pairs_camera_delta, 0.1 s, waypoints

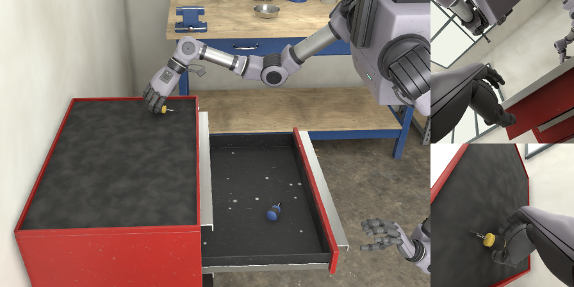R -195 -136 1619, -39 56 73, -42 60 -68, 43, tips 15 18 124, 23 74 126, 5 77 126, -13 67 122, -32 68 110. L 431 268 1342, -99 11 3, 11 82 56, 70, tips 15 -4 124, 24 -90 126, 5 -90 125, -15 -89 122, -37 -89 109. Base. Camera 1039, 0 -82 -57

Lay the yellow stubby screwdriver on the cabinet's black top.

R: position x=+61 y=-61 z=-39 rotation rx=-0.4 ry=+0.0 rz=+0.1 grip=+28 thumb thumb_x=+0 thumb_y=-13 thumb_z=+0 index index_x=+2 index_y=+16 index_z=+0 middle middle_x=+0 middle_y=+15 middle_z=-1 ring ring_x=-2 ring_y=+22 ring_z=+0 little little_x=-5 little_y=+21 little_z=-1 | L: position x=-1 y=+0 z=+0 rotation rx=-0.2 ry=+0.0 rz=-0.1 grip=+1 thumb thumb_x=+0 thumb_y=+0 thumb_z=+0 index index_x=+0 index_y=+0 index_z=+0 middle middle_x=+0 middle_y=-1 middle_z=+0 ring ring_x=+0 ring_y=+0 ring_z=+0 little little_x=+0 little_y=+0 little_z=+0 | base forward=+0 left=+0 turn_left=+0.0
